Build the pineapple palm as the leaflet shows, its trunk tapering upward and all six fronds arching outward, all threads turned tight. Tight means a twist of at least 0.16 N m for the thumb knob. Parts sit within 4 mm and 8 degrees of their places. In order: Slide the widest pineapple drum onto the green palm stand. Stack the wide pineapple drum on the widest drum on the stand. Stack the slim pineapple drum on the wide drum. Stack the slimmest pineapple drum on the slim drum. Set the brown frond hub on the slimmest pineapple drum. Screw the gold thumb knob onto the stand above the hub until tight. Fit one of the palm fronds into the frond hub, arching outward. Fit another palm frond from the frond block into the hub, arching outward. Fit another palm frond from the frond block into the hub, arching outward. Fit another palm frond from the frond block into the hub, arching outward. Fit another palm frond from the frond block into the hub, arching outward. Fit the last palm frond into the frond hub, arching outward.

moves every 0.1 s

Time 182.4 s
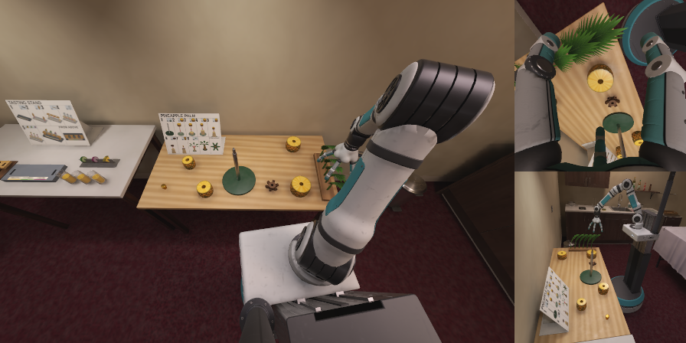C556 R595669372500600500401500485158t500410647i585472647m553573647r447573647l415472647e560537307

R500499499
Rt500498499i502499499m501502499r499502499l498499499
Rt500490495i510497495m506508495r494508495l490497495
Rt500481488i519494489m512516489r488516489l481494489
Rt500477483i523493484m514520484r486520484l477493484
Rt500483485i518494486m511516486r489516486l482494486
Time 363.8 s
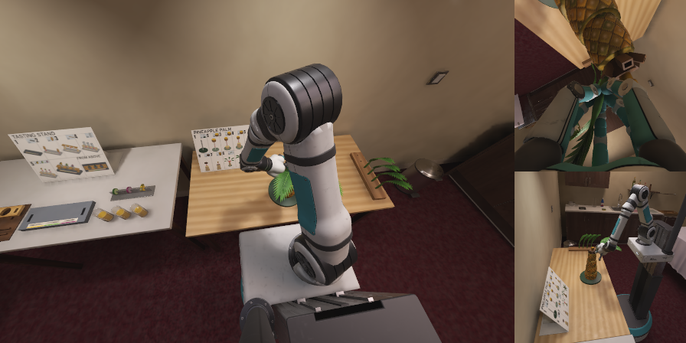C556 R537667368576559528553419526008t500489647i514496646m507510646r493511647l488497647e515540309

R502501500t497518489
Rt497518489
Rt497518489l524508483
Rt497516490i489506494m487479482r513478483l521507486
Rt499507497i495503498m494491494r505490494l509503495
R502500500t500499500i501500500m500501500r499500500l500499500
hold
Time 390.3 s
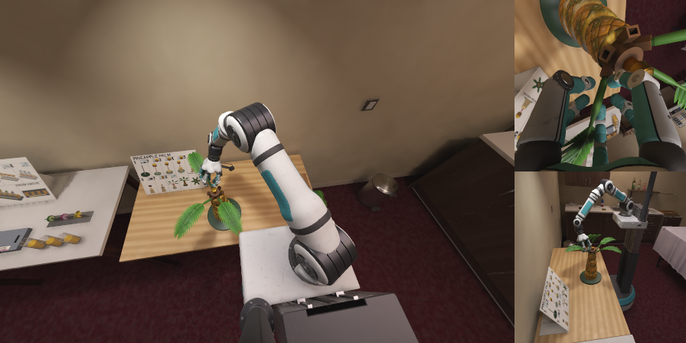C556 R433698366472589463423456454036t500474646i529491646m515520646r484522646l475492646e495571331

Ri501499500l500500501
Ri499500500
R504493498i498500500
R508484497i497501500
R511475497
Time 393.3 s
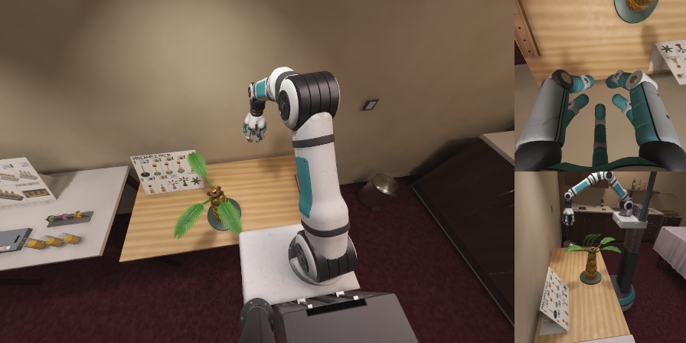C557 R493661414491600499436495577039t500472647i526492646m516522647r484522647l475492647e523550327

R502499499500501499500
hold
hold
R501501499
R502506499e500507501
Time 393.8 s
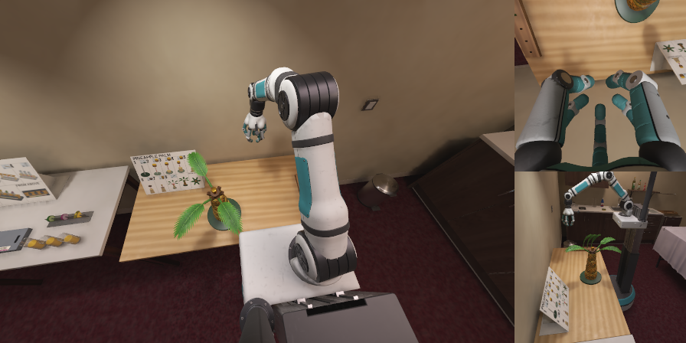C556 R493661414492600499436496577039t500472647i526492646m516522647r484522647l475492647e523551328

R502513498e500514500
R501519498e500520501
R501523499e499522502
R501523499e500522502
R502520499e500521501
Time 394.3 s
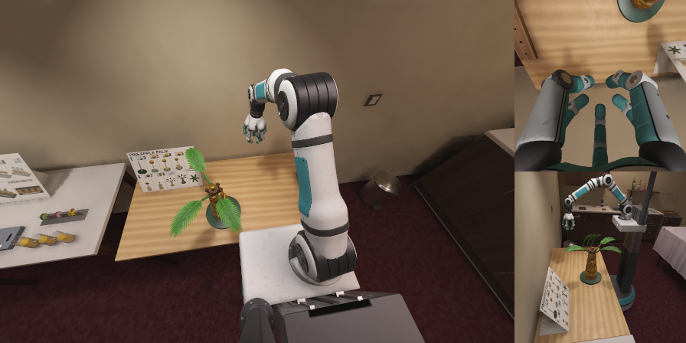C557 R493663414492600499436496577039t500472647i526492646m516522647r484522647l475492647e523550328

R502518499e500521501
R501518499e500521500
R501519499e500521500
R501520499e500521501
R502519499e500520501
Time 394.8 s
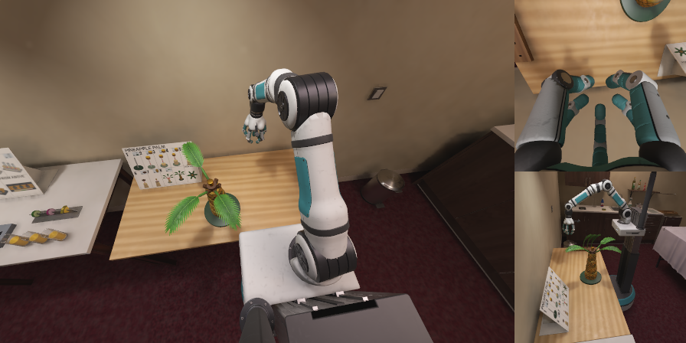C557 R493663414492600499436496577039t500472647i526492646m516522647r484522647l475492647e523550328

R502517499e500519500
R501516499e500519500
R501513499e500518499
R501506499e500512498
hold
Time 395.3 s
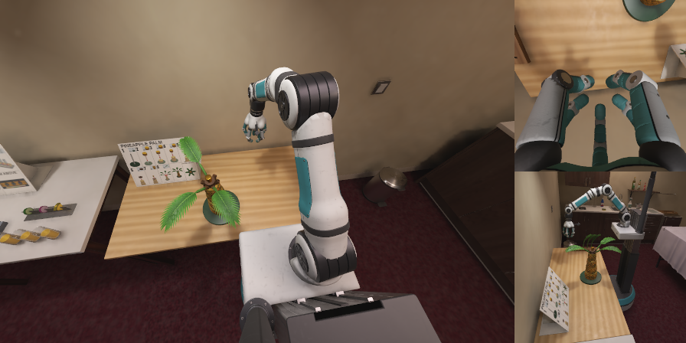C557 R493661414492600499436496577039t500472647i526492646m516522647r484522647l475492647e523550328

hold
hold
hold
R512500499500507499500
R524502499499514497500
